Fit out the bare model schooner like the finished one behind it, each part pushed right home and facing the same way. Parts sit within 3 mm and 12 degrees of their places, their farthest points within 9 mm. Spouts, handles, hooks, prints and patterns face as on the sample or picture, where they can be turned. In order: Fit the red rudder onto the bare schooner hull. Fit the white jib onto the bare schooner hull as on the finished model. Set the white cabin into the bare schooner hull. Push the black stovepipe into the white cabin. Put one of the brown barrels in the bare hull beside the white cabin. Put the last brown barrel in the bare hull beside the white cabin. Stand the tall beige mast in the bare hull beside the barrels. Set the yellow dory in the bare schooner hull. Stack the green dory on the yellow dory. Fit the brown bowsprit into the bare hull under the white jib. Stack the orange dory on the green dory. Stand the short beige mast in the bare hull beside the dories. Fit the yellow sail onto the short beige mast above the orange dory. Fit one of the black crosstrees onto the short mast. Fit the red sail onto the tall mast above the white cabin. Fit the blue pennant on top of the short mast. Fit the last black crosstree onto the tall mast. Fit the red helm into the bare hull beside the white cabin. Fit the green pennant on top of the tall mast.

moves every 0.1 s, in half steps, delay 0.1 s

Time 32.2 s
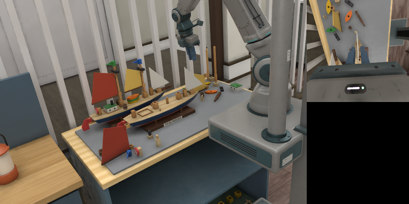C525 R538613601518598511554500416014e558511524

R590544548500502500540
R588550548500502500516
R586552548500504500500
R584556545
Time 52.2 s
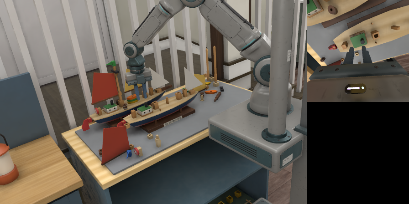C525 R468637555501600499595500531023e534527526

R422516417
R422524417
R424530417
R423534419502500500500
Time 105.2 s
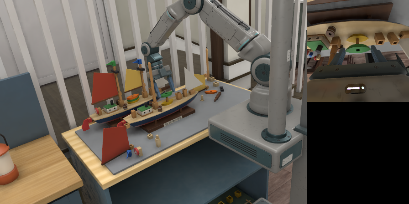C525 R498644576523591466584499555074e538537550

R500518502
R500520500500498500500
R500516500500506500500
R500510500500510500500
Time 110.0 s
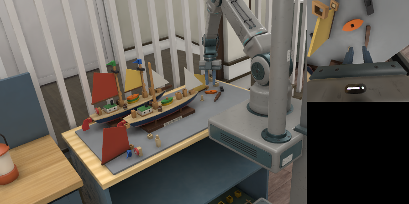C525 R560658618493598480592499460025e569536570

R531542493502510500500
R515532496
R506522499
R500510500
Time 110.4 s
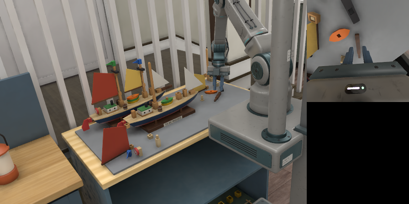C525 R568666616491598482589500454025e573539573

hold
hold
hold
R500504500
R498510500
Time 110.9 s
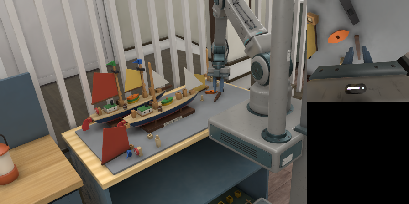C525 R568667616491598482589500454025e572540574

R498524498
R500532500
R500528500
R500514500
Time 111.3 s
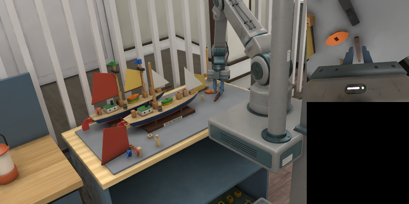C525 R568671616491598482589499454025e572542576

R500504500
hold
R500500500500498500475
hold
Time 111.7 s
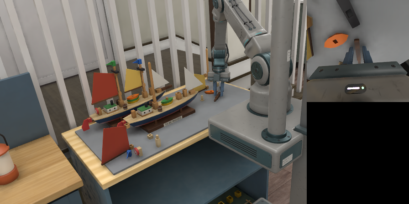C525 R568673616491598482589500454025e572543577

hold
hold
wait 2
R500490500
R498478500500502500500
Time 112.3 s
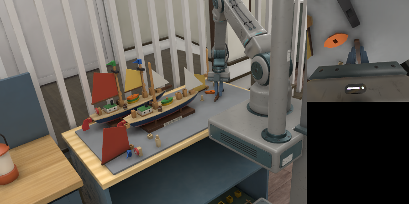C525 R568673616491598481589500455012e572543577

R490462498500512500500
R481454495500522500500
R475452494500530500500
R473460494500534500500
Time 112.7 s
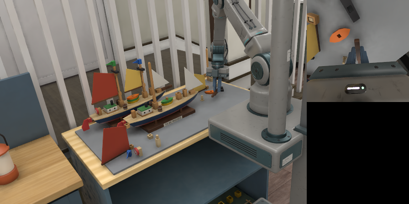C525 R565666616489598483584500446012e571539573

R471466493500538500500
R471470493500538500500
R471472492500534500500
R469476491500528500500
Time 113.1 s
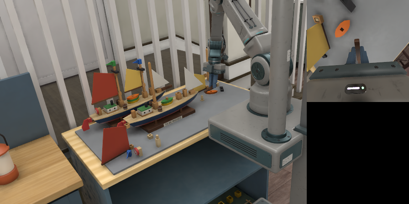C525 R559659615485598486567500426012e569533567

R466482487500522500500
R466486487500518502500
R474494486500512502500
R481498489
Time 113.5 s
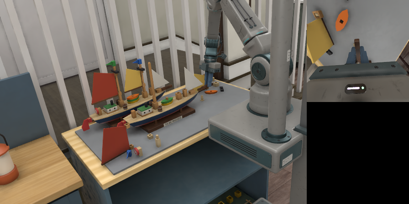C525 R553655612483598489556500417012e566530563

hold
hold
hold
hold
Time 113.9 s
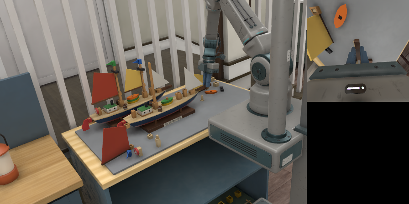C525 R551655611483598489554500416012e565529562

hold
R491500495504500503500
R483500491507498505500
R481500489
R487500490
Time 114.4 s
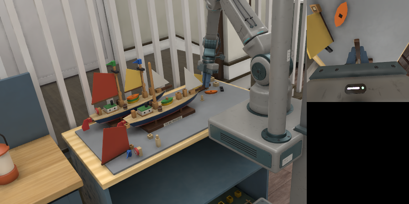C525 R549655610481598491555503416012e566529561

R491500493496500497500
R495500495493502495500
R496500497493500495500
hold
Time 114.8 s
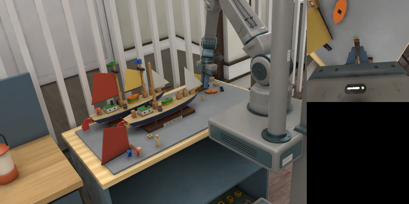C525 R548655609482598490555501416012e564529560

hold
hold
R494502497
R491502495498500502500
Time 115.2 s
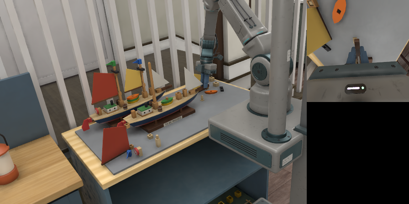C525 R548655609483598489555500417012e563529560

R485502492
R482502487
R476502484
R472502482
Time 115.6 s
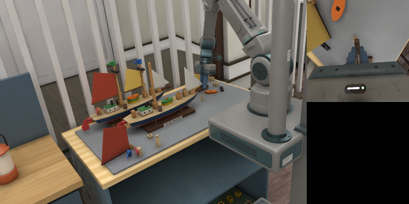C525 R546655608483598488555499416012e563529560

R472502482
R474502484
R480502487
hold
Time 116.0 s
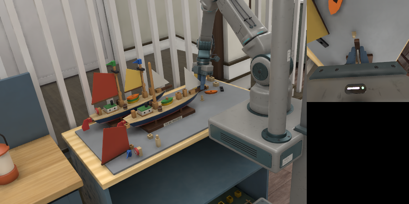C525 R542655605483598488555499416012e561529559

R491502495
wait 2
R494500497500500502500
R496500499500500502510
R496500499500500502509
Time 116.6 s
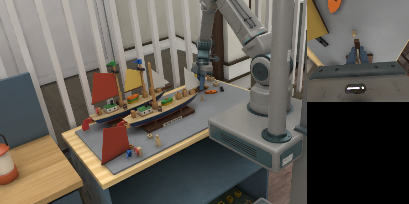C525 R542655605483598488555500416012e560528558

R498500500
hold
R502500500
R502500500
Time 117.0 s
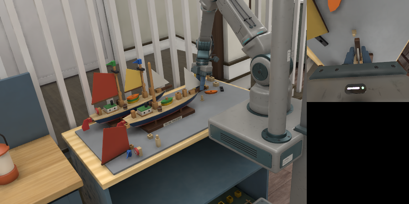C525 R541655605482598488555500417021e561528558

hold
hold
hold
hold
R498488500
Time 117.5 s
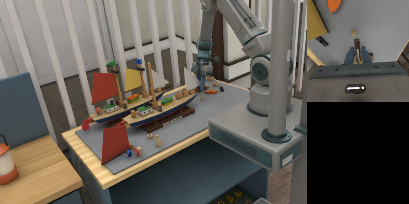C525 R542655605482598488555500416021e561528558

R498474500
R498452500
R502436500
R507436509500504500500
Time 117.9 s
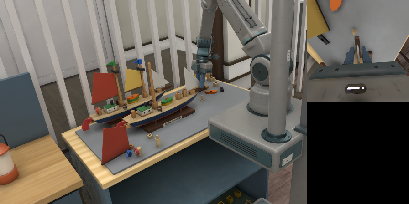C525 R541651605482598488555500416021e562526556

R515452519500510502500
R527486536499518504500
R539518550499526506500
R540536555501534508500
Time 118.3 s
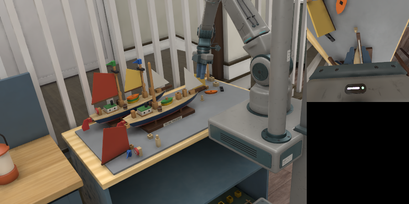C525 R544641609480597489549501413021e565522552

R533540550500538510519
R528538539498538512500
R526536538498538512500
R526538538498538512500
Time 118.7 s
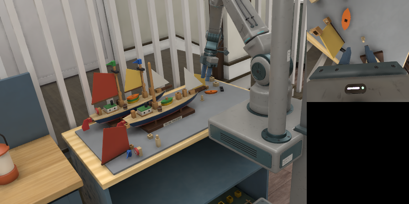C525 R551649618472596495526502404040e569528561

R525542536498536512500
R525548536496534512500
R525552536496530512500
R520552529497522510500
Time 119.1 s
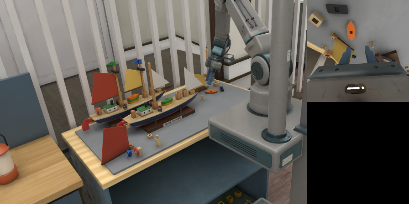C525 R556657626464593501501501400040e574534570

R515546519499514506500
R507534509499508504500
R502522502
R500510500
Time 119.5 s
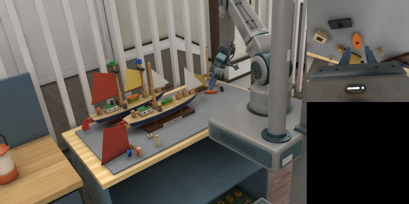C525 R559666630459591504489499401040e578541577

R500504500
hold
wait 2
R502504500
R502510500500500498500
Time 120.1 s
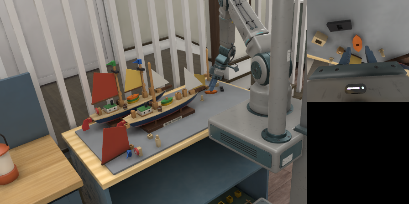C525 R559668630459591504489499401040e578542577

R502520500
R500524500
R500520500
R500512500
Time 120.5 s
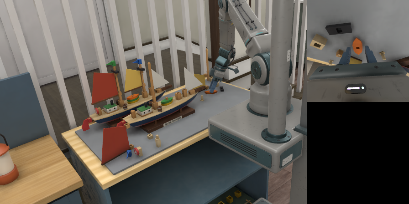C525 R560671630460592504489499401040e578545579

hold
R500502500
hold
R500500500500500500460
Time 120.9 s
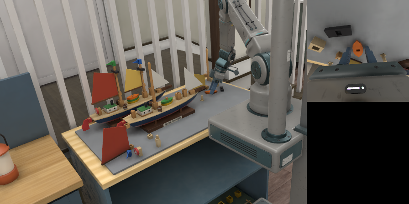C525 R560673630460591504489499401040e578546580

hold
hold
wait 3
R500490500
R502476498
